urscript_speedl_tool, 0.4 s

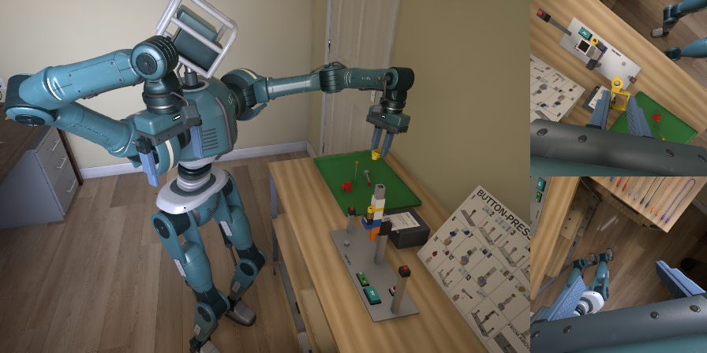R -188 369 602, 0 100 0, -57 0 -82, 110. L 315 536 919, -15 98 -11, -55 1 83, 26. Base. Camera 916, -2 56 83, 100 4 0

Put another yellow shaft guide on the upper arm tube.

speedl(in_tool([0.000, 0.000, 0.000, 0.00, 0.00, 0.00]), a=5) # right
rq_move(0) # right
speedl(in_tool([0.092, -0.153, 0.067, -0.12, 0.02, 0.68]), a=5) # left
rq_move(255) # left
set_base([0.000, 0.000, 0.000])
